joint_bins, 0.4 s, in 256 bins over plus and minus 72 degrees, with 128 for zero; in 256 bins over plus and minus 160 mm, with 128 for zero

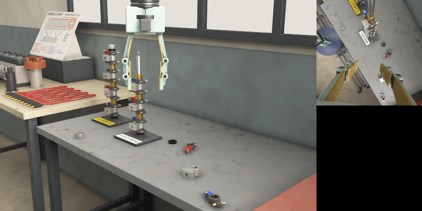R joints 50 38 107 2 36 79, 512 -561 976, 0 2 -100, 77 -64 -1, 89. Torso joints 162. Camera -299 -1497 1227, 66 71 -26, 73 -68 -1

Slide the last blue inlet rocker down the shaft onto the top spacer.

137 137 115 128 131 73 129 128
